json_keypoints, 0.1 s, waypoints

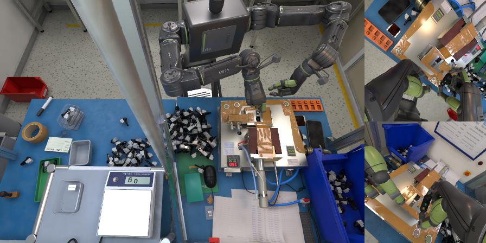R 450 78 211, -5 22 -98, 100 -2 -6, 34, tips 15 13 111, 16 79 110, 6 45 64, -10 41 57, -22 41 52. L 425 148 243, -23 -86 -46, -32 -38 87, 6, tips 15 -32 125, 16 -62 126, 6 -43 74, -10 -40 66, -21 -39 59. Base. Camera 813 -326 1014, -41 7 -91, 24 97 -3
{"right": {"points": [455.9, 51.7, 328.5, 422.9, 78.0, 213.0, 476.5, 77.0, 210.0], "thumb": [15.2, 13.4, 111.1], "index": [15.5, 79.4, 110.2], "middle": [6.1, 44.9, 64.0], "ring": [-10.3, 41.4, 57.4], "little": [-21.7, 41.0, 52.2]}, "left": {"points": [451.9, 251.2, 298.6, 420.5, 143.4, 254.4, 428.8, 153.3, 232.0], "thumb": [14.9, -31.8, 124.5], "index": [15.6, -62.0, 125.8], "middle": [6.3, -43.3, 74.0], "ring": [-9.6, -39.9, 65.6], "little": [-21.3, -39.0, 59.3]}, "base": [0.0, 0.0, 0.000]}

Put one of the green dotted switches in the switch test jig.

{"right": {"points": [467.5, 85.2, 311.1, 445.0, 98.0, 192.3, 483.2, 91.1, 190.7], "thumb": [15.5, 18.2, 110.5], "index": [16.1, 75.3, 109.6], "middle": [6.2, 45.0, 64.0], "ring": [-9.5, 41.0, 57.8], "little": [-21.3, 40.9, 52.7]}, "left": {"points": [450.5, 279.3, 283.9, 415.1, 175.5, 233.6, 428.9, 184.2, 212.8], "thumb": [14.5, -31.2, 124.5], "index": [15.0, -62.2, 125.7], "middle": [6.2, -43.2, 74.0], "ring": [-9.6, -40.1, 65.2], "little": [-21.1, -39.1, 59.3]}, "base": [0.0, 0.6, 0.000]}
